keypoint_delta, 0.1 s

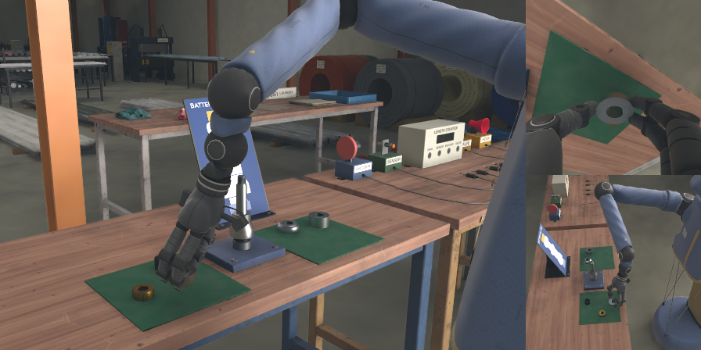R -150 437 944, -33 94 10, -36 -3 -93, 48, tips 0 -35 176, 15 36 177, -15 35 177. Base. Camera 508, 0 25 97, 100 -1 0

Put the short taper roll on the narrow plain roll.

R513463530494500486505500512t500521494i500483496m500484496 B500500500
